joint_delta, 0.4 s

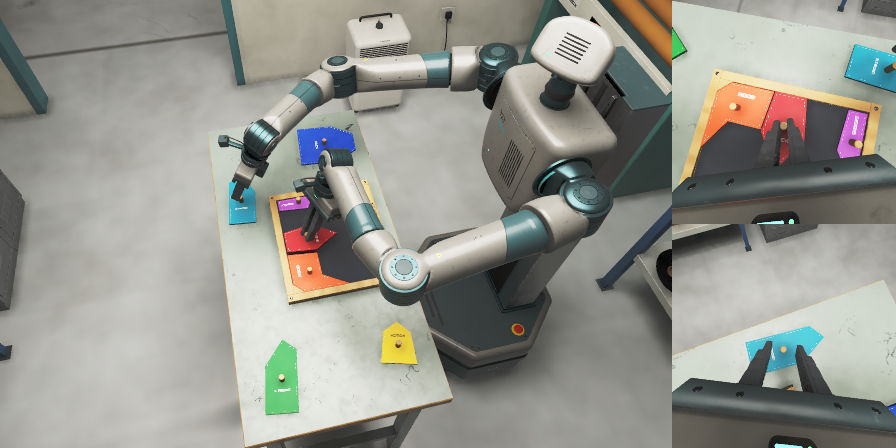R joints 81 20 -75 70 -123 92 74, 819 -181 67, 33 -17 -93, -48 -87 -1, 44. L joints 84 12 -87 96 -116 97 103, 655 0 47, 33 13 -93, 37 -93 0, 13. Torso joints 628. Base. Camera 758 757 1231, -13 -54 -83, -97 22 1

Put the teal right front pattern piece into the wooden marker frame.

R494498498492495496509500 L500500500501500500500487 B500500500
